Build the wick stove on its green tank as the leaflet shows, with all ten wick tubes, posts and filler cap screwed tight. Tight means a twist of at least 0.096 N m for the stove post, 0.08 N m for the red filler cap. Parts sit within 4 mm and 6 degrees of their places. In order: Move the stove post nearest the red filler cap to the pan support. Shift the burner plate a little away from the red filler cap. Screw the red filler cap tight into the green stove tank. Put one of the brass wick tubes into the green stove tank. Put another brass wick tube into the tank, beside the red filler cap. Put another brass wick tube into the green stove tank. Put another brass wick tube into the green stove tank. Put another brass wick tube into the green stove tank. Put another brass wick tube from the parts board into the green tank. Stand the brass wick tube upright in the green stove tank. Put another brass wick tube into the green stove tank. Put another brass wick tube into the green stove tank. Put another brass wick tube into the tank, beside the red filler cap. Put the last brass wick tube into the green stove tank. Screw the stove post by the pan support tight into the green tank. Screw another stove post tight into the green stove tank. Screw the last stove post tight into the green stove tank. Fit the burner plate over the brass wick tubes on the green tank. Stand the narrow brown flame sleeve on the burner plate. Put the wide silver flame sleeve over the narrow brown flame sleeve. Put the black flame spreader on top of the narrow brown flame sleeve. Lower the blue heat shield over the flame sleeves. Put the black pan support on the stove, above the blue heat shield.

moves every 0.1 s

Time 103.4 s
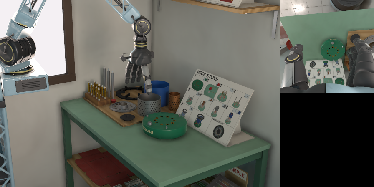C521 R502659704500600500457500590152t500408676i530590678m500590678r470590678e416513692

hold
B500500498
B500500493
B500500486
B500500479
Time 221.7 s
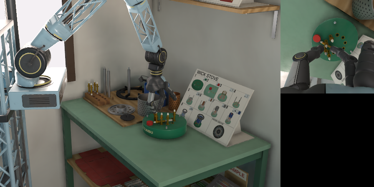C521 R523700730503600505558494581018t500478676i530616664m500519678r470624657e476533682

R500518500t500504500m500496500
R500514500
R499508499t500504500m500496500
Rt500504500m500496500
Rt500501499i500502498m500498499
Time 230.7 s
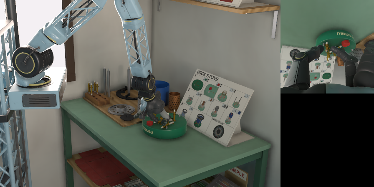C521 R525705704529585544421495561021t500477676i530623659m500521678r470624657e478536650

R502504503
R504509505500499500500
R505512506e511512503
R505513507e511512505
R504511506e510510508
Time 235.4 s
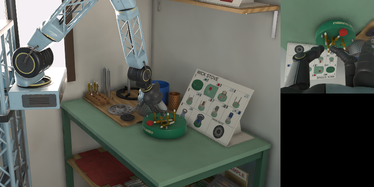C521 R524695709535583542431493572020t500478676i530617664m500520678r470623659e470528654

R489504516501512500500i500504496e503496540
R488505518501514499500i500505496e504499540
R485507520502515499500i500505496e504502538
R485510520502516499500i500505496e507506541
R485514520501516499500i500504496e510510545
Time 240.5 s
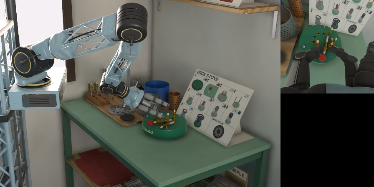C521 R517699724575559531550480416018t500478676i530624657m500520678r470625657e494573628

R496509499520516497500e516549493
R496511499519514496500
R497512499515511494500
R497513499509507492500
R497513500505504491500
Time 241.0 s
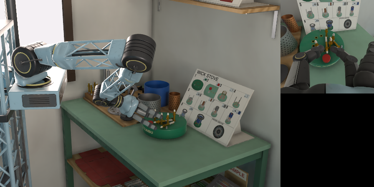C521 R515704724585544529532502405018t500478676i530624657m500520678r470625657e501601624

R497512500503503491500
R498511500501502492500
R499508500501502493500
R499504500501501495500
R499502500
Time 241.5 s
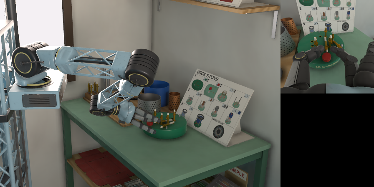C521 R514708723590532528529501404018t500478676i530624657m500520678r470625657e504616628

hold
hold
hold
R503503501
R506507502
R507509502
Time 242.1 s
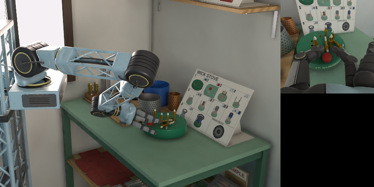C521 R516710724591532528529501404018t500478676i530624657m500520678r470625657e504617628

R507509502
R506508502
R505507502
R504506502
R504506502
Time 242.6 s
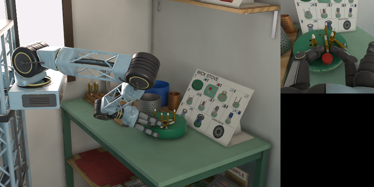C521 R519714725591532528529501404018t500478676i530624657m500520678r470625657e505620630

R504505502
R504504501
R502503500
R501501500499500500500
R500501500
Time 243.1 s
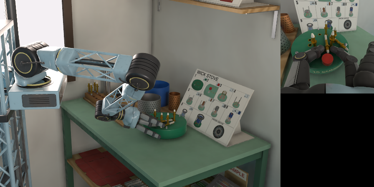C521 R520716726591532527529500404018t500478676i530624657m500520678r470625657e505621630

hold
Rt500501500m500498500
Rt500504500m500495500
hold
Rt500504500m500495500
Rt500505500
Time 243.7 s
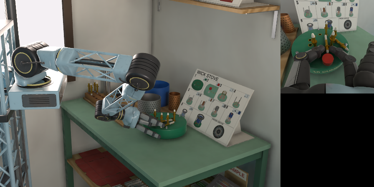C521 R520716726591532528529501404011t500480676i530624657m500515678r470625657e505621630

Rt500501500m500499500
Rt500505499i500498502m500494498r500497502
Rt500508497i500493506m500489496r500493506
Rt500510496m500487494r500493506
Ri500492506m500489495r500492506
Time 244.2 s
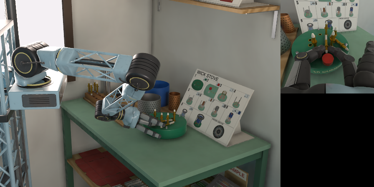C521 R520716726591532528529501404005t500482676i530619662m500510677r470619661e505621630

R500500499i500492506r500492506
R500497499i500492506m500490496r500492506
R500493500t500509497i500492505r500492505
R498490500t500507498i500492505m500494498r500492505
R496489500t500504499i500494504m500497499r500492505
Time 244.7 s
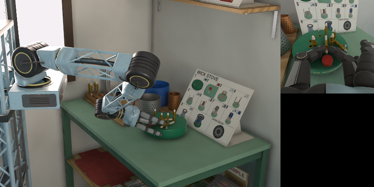C521 R520713726591533527529500404005t500483676i530607670m500511677r470607670e505618630

R495486500i500495503m500496499r500494503
R496482499i500499501r500498501
R497478499i500501499m500495498r500501499
R498476500
R499477501i500502498r500502499
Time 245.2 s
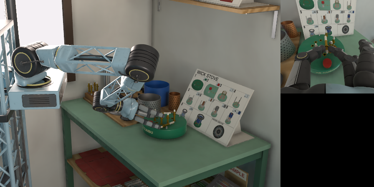C521 R518703726591533527529500404006t500483676i530604672m500512678r470603672e504610628

R499482500i500500499r500502499
R500489500
hold
hold
hold
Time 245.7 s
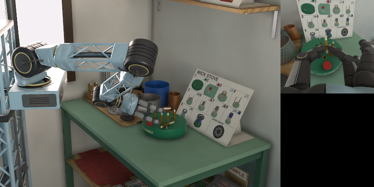C521 R518698726591533527529500404006t500483676i530604671m500512678r470605671e503606628

R501499501499500503500
R502497503498499506500
R502495505496499511500m500494498
R503493506495498515500i500500501
R503492508494498517500t500505498i500498502m500493497r500498501
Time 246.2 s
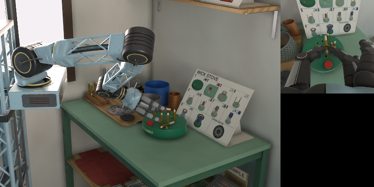C521 R519696728583550526531499405006t500483676i530605671m500512678r470605671e501594626

R504492508493498518500t500506498i500495503m500492497r500495503
R504492509493497518500t500507497i500494503m500490496r500493503
R504491509493497518500t500508497i500495502m500489496r500494503
R504491508493497518500i500495502m500488495r500495502e481447514
R504492509492497519500t500508497i500496502e481450518
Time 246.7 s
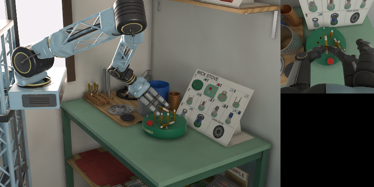C521 R520693732562576521535497406005t500483676i530597675m500511677r470597675e492566631

R504493508492498518500
R504493508493498516500m500489495r500499501
R505493508493498515500
R505494508493498515500e495485516
R506494508493498515500e505507501
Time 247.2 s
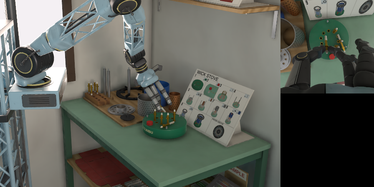C521 R522690737539591512539495408004t500483676i530595676m500511677r470595676e486549643

R506495507492497516500e512518498
R505496508491497517500e514519506
R504497510490498518500
R505497509490498517500
R505498508490497517500
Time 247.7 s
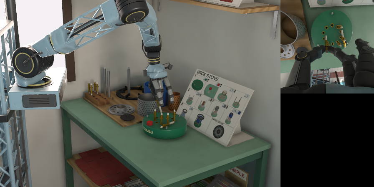C521 R524687741507600496545493411004t500483676i530595676m500511677r470595676e493558647

R505500508490497517500
R505503508490498516500
R504507507492499513500
R502513504495499507500
R500515500t500506498i500499500m500492497r500499500
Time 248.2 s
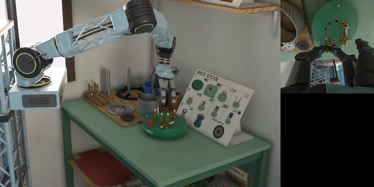C521 R525691745486597483549492413004t500483676i530595676m500511677r470595676e501571658

Rt500503499i500501499m500496499r500501499
R500502500500500500500i500505498r500505497
Ri500507497r500507496
R500500500i500507496r500508496
Ri500506497r500507497
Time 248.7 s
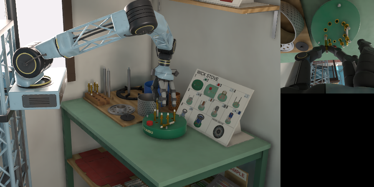C521 R525692745486597483549492413006t500483676i530602673m500512678r470602672e502573659

Rt500503499i500506497m500496498r500506497
R500499499i500505497r500504498
Ri500503498r500503498
Ri500503498
Ri500501499m500495498
Ri500499501r500499501
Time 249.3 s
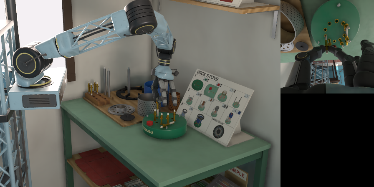C521 R525692745486597483549492413006t500483676i530608669m500512678r470608669e502572659

Ri500498501m500494498r500498501
R499501499499500501500i500498502
R499503498499500502500
R499504499
R499504499500500501500
Ri500501499m500495498r500499501
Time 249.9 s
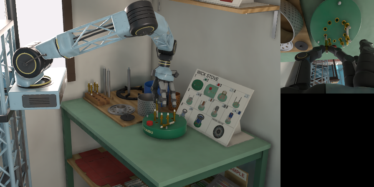C521 R525693744484597482550492414006t500483676i530606671m500512678r470606670e503574659

hold
hold
R501501500i500499500r500501500
R501502501
R500504501
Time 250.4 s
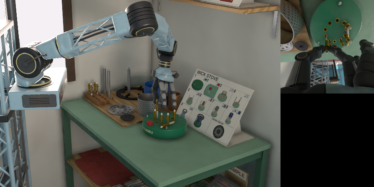C521 R525694744483597482550492414006t500483676i530606671m500512678r470607671e503574659

R500506500i500501500r500501499
R500511500
R500516500
R500518500
R500518500m500496499r500499500
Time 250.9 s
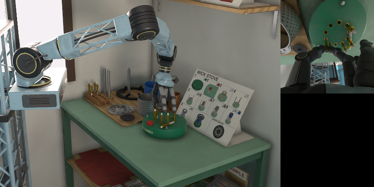C521 R525702744483597482550492414006t500483676i530607670m500512678r470608670e505578660

R500515500t500501500m500499500r500499500
R500510500t500499500m500501500
R500505500r500501500
Rt500499500
Rt500498500m500501500
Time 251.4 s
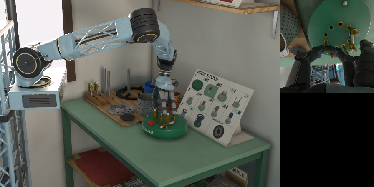C521 R525706744483597482550492414008t500482676i530607670m500513678r470608670e506581661

Rt500496500m500503500
Rt500494500m500505500
Rt500496500i500501499r500501499
Rt500499500i500509494m500503500r500509494
R500500500t500501500i500513490m500502500r500513491
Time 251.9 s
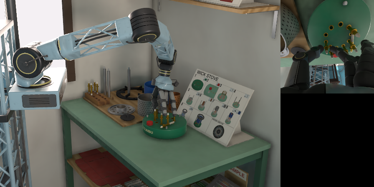C521 R525706744483597482550492414018t500477676i530612667m500518678r470613667e506581661

Ri500513490r500512491
Ri500509493r500508493
Ri500506495r500504496
Rr500505496
R500495500r500503497
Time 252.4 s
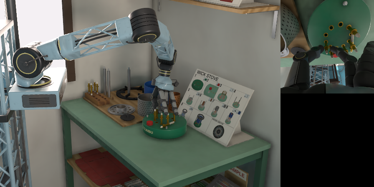C521 R525706744483597482550492414018t500478676i530622659m500519678r470620661e506581661

R500486500i500504496r500505496
R499473498501500498500i500505496
R499461495503499496500
R499460490505498492500i500503497
R498471485508497488500
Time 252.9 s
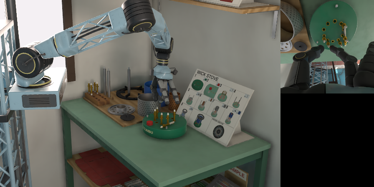C521 R525689742493599487551492414018t500478676i530625657m500519678r470625657e500569655

R497484482510496485500
R497492481511496485500e477475462
R498496482511496485500e477479463
R498500482511496485500e476481466
R497502481511496485500e477485468
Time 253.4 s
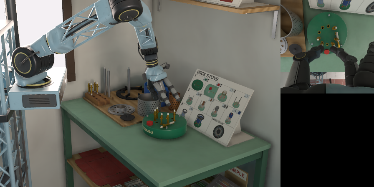C521 R525686732521597508556494417018t500478676i530625657m500519678r470625657e487555636

R498503481512497485500e478487470
R498505482512497486500e481490473
R497506484511496488500e487510462
R498506484510497488500e492531449
R499507483510497488500e493545442
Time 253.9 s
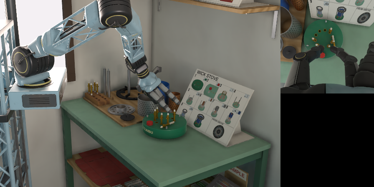C521 R524689724542586528560497420018t500478676i530625656m500519678r470625657e479557616

R499507484511497487500e490554439
R499508485512497487500
R500509484511497487500e482558445
R500509484511497488500e478552452
R500510485512497488500e474553455
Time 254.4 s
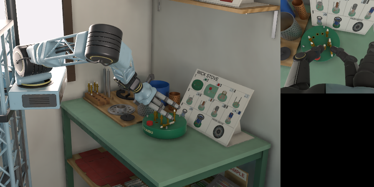C521 R524692716557568547565498424018t500478676i530625656m500519678r470625657e471583588

R500512484512497488500e470557455
R500513483512497488500e466561458
R500515484512498488500e462566460
R499518484512498488500e459568465
R499522486511497489500
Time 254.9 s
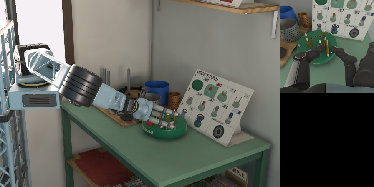C521 R524699708566543562569500428018t500478676i530625656m500519678r470625657e454613567

R500525487510497491500e456571478
R500525491507498494500e468554488
R500521496e480538495
R500513499501500499500e489523498
Re496509500
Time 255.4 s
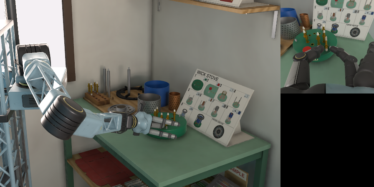C521 R524709705567532567571500429018t500478676i530625656m500519678r470625657e439639560

hold
hold
R507501503
R514501506
R519502508
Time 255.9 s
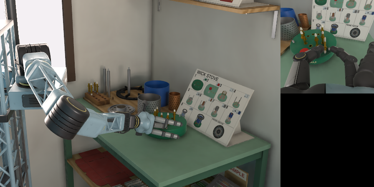C521 R528709707567532567571500429018t500478676i530625656m500519678r470625657e442639562

R519502508500501501500
R518502508
R516502509
R513502509
R510503509
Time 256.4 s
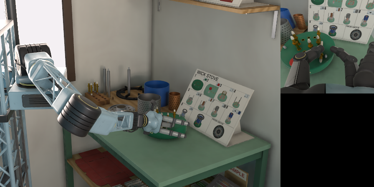C521 R536710712567533567570501429018t500478676i530625656m500519678r470625657e451640567

R506505505
R502506502
R498504498
R495502496
R494500495
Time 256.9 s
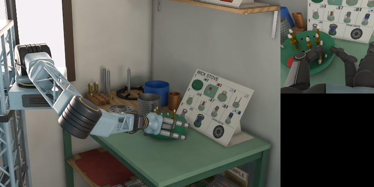C521 R536712712567533567570501429018t500478676i530625656m500519678r470625657e452642568

R495500495
R496500494
R495499494
R495496494
R494494495
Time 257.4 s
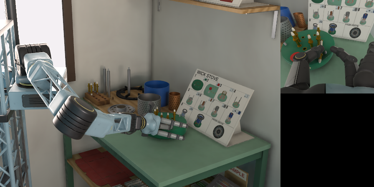C521 R534712709567533566570501429018t500478676i530625656m500519678r470625657e448641565

R490495494
R486497494
R484498494
R483500494
R484501494
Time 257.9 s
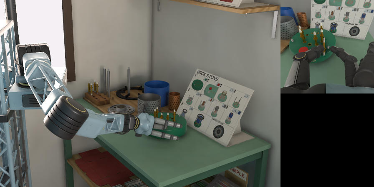C521 R525710705567533566570501429018t500478676i530625656m500519678r470625657e441639561

R486500496
R491500498
hold
hold
hold
R502503503
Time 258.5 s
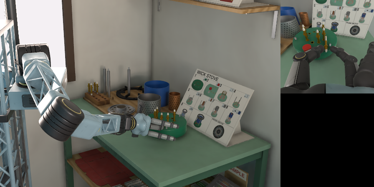C521 R522710704567533567570501429018t500478676i530625656m500519678r470625657e438640560

R503507506501500500500
R504508507501501500500
R504507506
R504506505
R504506504
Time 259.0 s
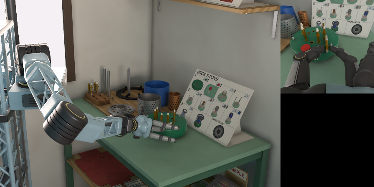C521 R524714707568532566570502428018t500478676i530625656m500519678r470625657e441645562

R503505503
R503505503
hold
hold
Rt500502500m500498500
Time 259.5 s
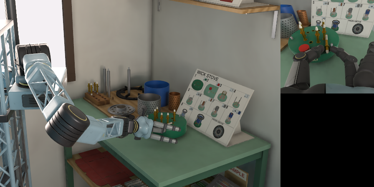C521 R525716708568532566570502428018t500478676i530625656m500519678r470625657e442647563

Rt500505500m500495500
Rt500506500
Rt500506500m500495500
Rt500504499i500499501m500496499r500499501
Rt500507497i500494505m500492497r500496504
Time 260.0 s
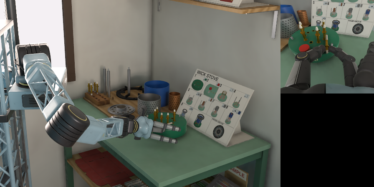C521 R525716709568532566570502428008t500482676i530625657m500513678r470624657e442647563

Rt500510496i500493506m500487495r500493506
Ri500492506r500492507
Ri500492506r500491507
Ri500492506r500493505
Ri500492505r500494504
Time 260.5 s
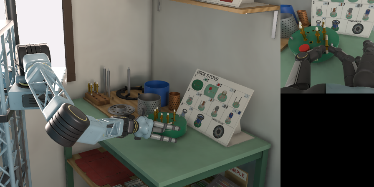C521 R525716709568532566570502428005t500484676i530613666m500512677r470612667e442647563

R501497499i500492505r500495503
R501494499i500492505r500494504
R501492499t500507497i500492505m500491496r500494504
R501492499t500504498i500492505m500495498
R502492496t500504499i500496502m500496499r500501499
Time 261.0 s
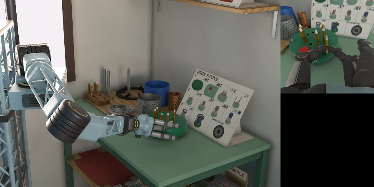C521 R526712708568532566570501428005t500484676i530600674m500512678r470604673e443644563

R502490493i500501499r500504497
R502486494i500504498m500495498
R501481498i500504498r500501499
R501479500t500503499i500504498
R500479499i500503498m500496498
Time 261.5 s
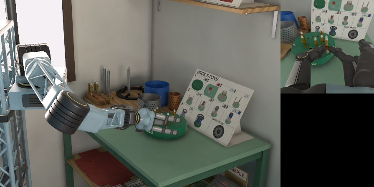C521 R527703706568532566570502428006t500484676i530604672m500513678r470606671e443635561

R500481500i500504498r500501499
R500484500i500503498r500502498
R501491500m500495498
R500497500m500494498r500501500
Ri500499500r500499501
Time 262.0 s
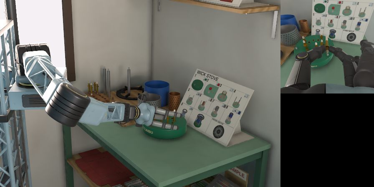C521 R527698706568532566570501428006t500484676i530608670m500513678r470608669e443628561

Ri500498501
R500499500r500497501
R500496500497498499500
R500492500494496498500
R501489500490494498500e514456507
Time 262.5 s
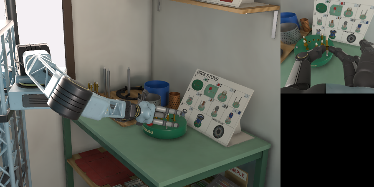C521 R527696706566534567572497430006t500484676i530606670m500513678r470605671e445622562

R501488499488491499500
R501487500487490500500t500504498
R502487500488491500500
R502486500488492501500
R502486500488492502500t500503499
